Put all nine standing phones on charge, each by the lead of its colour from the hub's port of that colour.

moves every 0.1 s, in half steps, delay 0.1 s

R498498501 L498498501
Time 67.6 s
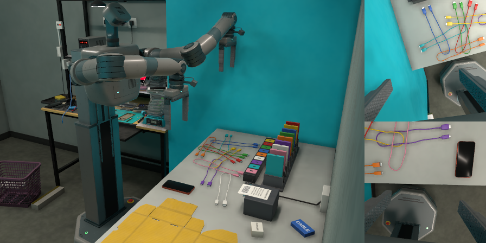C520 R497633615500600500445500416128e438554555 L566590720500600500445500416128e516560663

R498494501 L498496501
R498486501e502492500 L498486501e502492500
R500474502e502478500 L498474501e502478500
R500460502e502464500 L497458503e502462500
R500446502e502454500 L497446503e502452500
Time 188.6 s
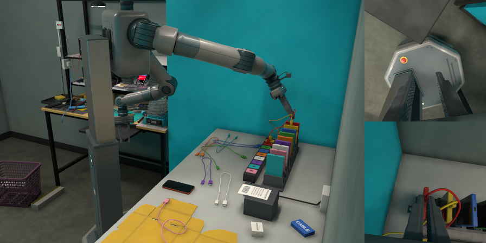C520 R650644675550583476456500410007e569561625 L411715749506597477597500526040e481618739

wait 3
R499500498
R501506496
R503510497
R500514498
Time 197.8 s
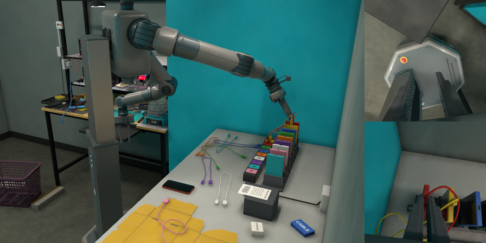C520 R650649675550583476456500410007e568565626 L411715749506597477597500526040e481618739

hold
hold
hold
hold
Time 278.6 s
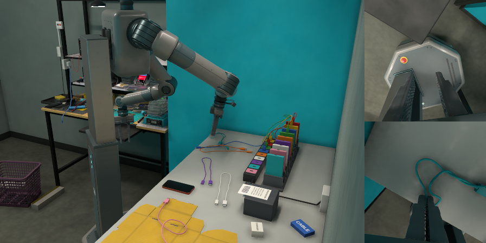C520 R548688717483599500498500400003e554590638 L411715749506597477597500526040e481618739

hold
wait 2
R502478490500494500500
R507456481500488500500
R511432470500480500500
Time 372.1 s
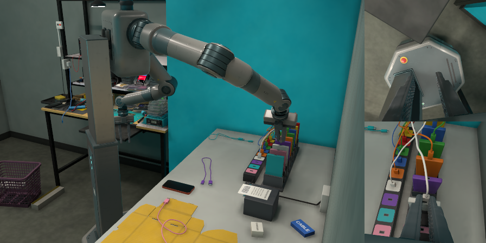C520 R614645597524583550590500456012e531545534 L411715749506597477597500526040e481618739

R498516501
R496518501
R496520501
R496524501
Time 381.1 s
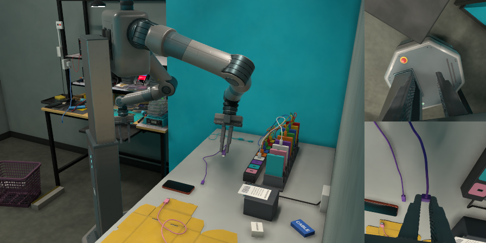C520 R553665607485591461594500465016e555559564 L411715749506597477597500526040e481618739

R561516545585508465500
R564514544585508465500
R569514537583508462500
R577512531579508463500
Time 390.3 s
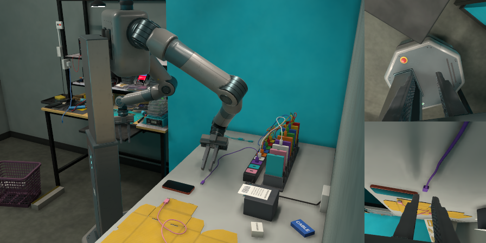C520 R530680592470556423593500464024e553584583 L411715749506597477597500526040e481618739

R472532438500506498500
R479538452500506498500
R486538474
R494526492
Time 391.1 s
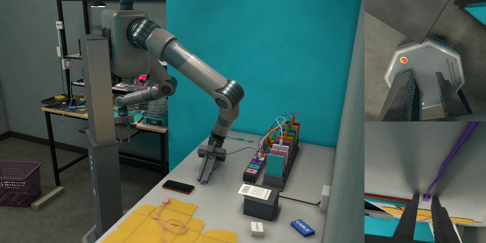C520 R525689582467556424592500460024e549587577 L411715749506597477597500526040e481618739

R500500502500500500476
hold
hold
hold
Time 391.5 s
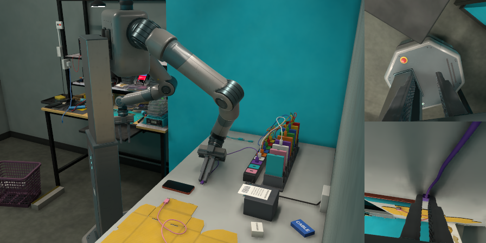C520 R525689582466555424592500460012e549587578 L411715749506597477597500526040e481618739

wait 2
R500476502
R504448507502500499500
R518412519507500496500
R534388531514502493500
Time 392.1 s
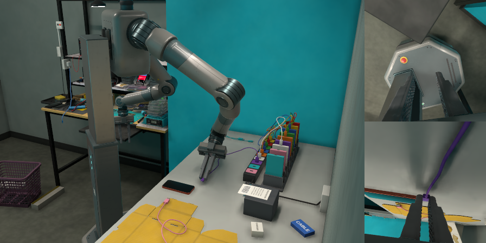C520 R526684582467557425592500460012e549585576 L411715749506597477597500526040e481618739

R557378545523504489500
R579378556532506487500e515398444
R595384566539508483500e511394445
R606390573542508479500
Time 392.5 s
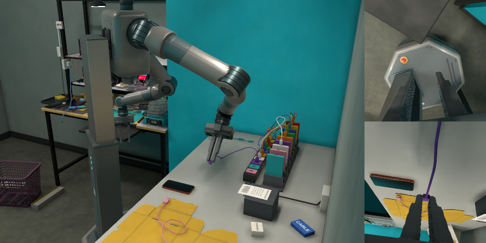C520 R537665590470569435591500458012e552571567 L411715749506597477597500526040e481618739

R615398577544506478500
R623408579547504476500
R633422579549502475500
R642436577552502473500
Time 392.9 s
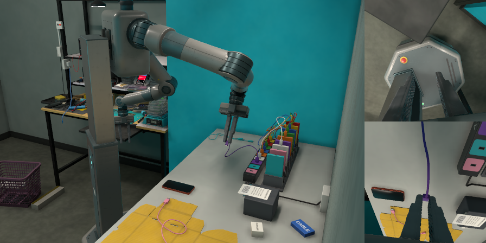C520 R557648603478587457589500455012e552555558 L411715749506597477597500526040e481618739

R645454572561500469500
R645472564570500463500e459466441
R633488544578498457500
R621500529583498456500
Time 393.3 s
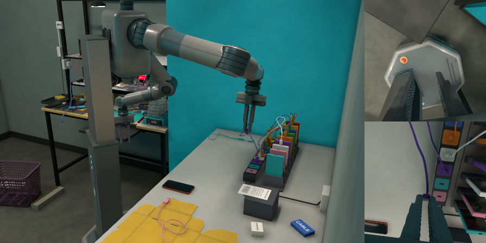C520 R581641615494599491589501454012e548548551 L411715749506597477597500526040e481618739

R612508512585498455500
R614510496583498456500
R623510474564500464500
R629510459543502473500
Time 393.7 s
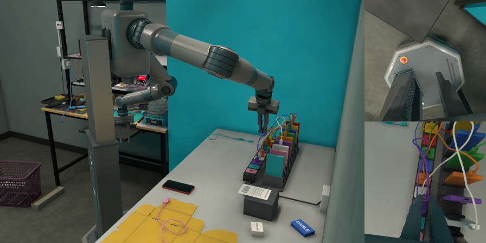C520 R600643617516591538590502457012e535547538 L411715749506597478597500526040e481618739

R611510457
R583510464
R544506478503502497500
hold
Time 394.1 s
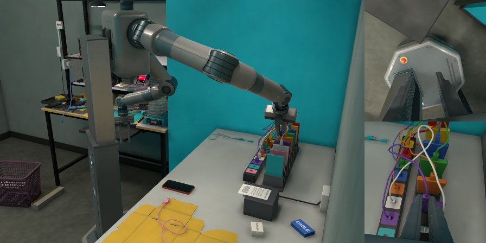C520 R619644611523583550590501457012e535550539 L412715749506597477597500526040e481618739

R501498496
hold
hold
hold
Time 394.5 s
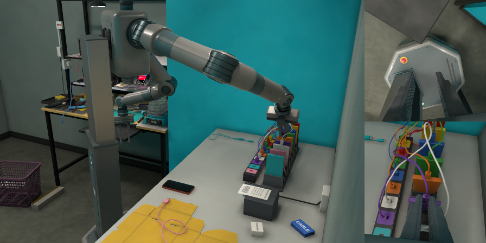C520 R620644610524583550590500456012e536551539 L411715749506597477597500526040e481618739

hold
hold
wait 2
R498500501
R498506501
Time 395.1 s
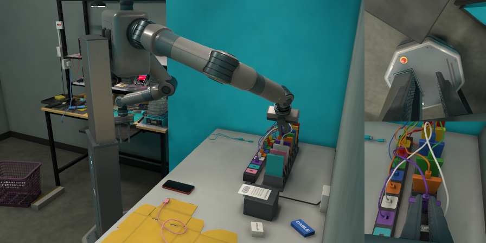C520 R620645610524583550590500456012e536551539 L411715749506597477597500526040e481618739

R498512501
R498514501
R498514501
R498516501
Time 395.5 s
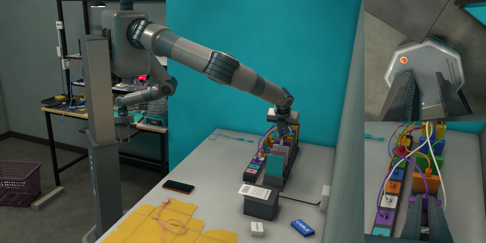C520 R620647610524583550590500456012e536552540 L411715749506597477597500526040e481618739

R498520501
R496524501
R494526499
hold
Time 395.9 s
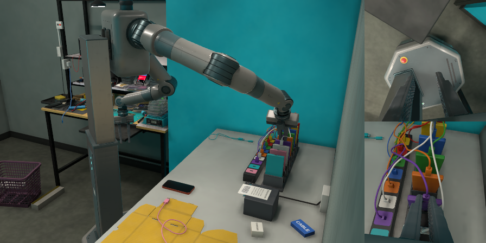C520 R620649610525583551590500456012e537553541 L411715749506597477597500526040e481618739

R493520496
hold
hold
R494518499495500503500
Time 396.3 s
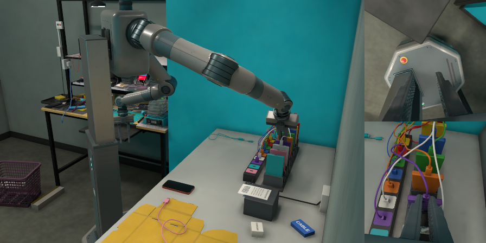C520 R620649610526582551590500456012e536554541 L411715749506597477597500526040e481618739

hold
hold
hold
R494508499
R494500499
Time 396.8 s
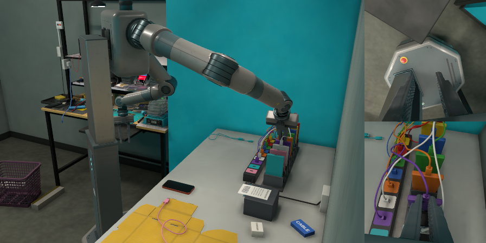C520 R620649610526582551590499456012e536554541 L411715749506597477597500526040e481618739

R494498499
hold
hold
hold
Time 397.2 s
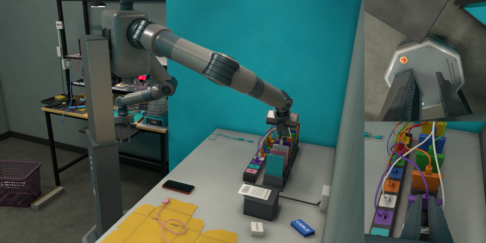C520 R620649610525583550590500456012e536553540 L411715749506597477597500526040e481618739

R496498501500500502513
hold
hold
R498496501
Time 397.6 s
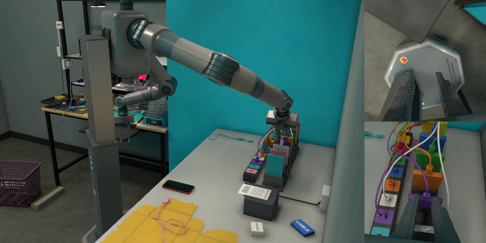C520 R619649609524583550590500456025e536553540 L411715749506597477597500526040e481618739

R493484494
R488464483
R475436465500498498500
R458410451498496500500
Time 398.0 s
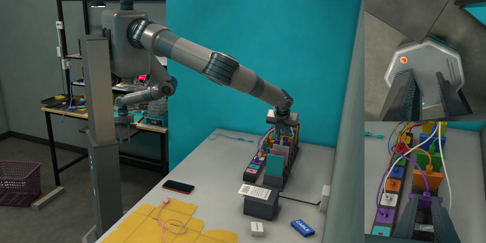C520 R619648608524583550590500456025e535552539 L411715749506597477597500526040e481618739

R425402453496488501500
R384416476491478504500
R353446506488468505500
R336474533486460505500
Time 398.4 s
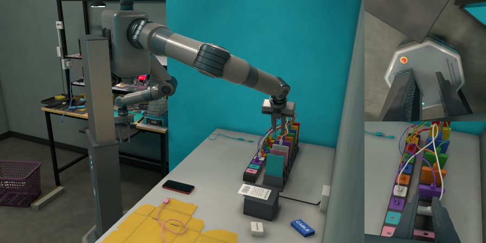C520 R608633601521585549592499461025e525543530 L411715749506597478597500526040e481618739

R333496555482454506500
R338510574478450505500
R356522595472446504500
R378530615468442503500e576548553
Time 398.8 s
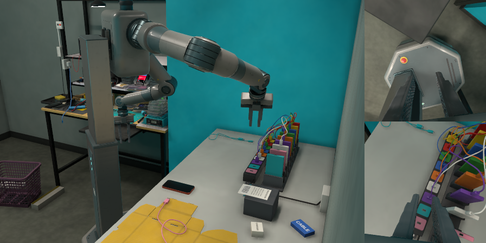C520 R581631608508590543599499484025e519538525 L411715749506597477597500526040e481618739

R407536632463440499500e616564590
R437540641460438497500e641578624
R463540647459438492500e651584660
R482542652460440488500e646582687
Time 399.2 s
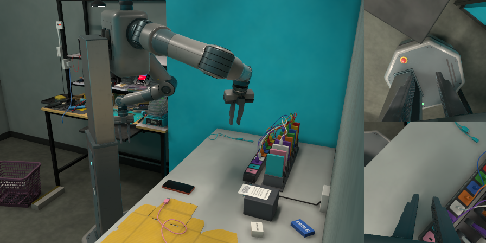C520 R564637629496597525598499519025e535547538 L411715749506597477597500526040e481618739

R496542653461442482500e633572711
R508542654462444479500
R522540655463444475500
R533540656466444471500
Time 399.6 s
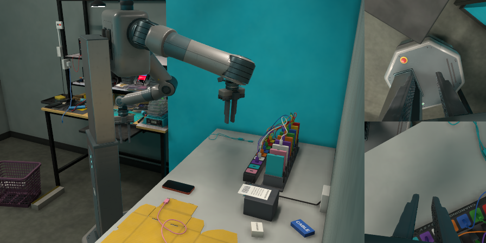C520 R563645654499600501586500551025e558560571 L411715749506597477597500526040e481618739

R543540654469446468500
R550542654471446466500
R554546653473448465500
R556554651476448463500e487520699
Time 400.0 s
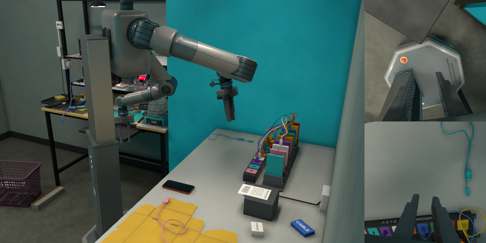C520 R570652680519597484565500576025e567567609 L411715749506597477597500526040e481618739

R550570633481454467500
R539590604488464472500
R525598566494476482500
R513590530498488489500
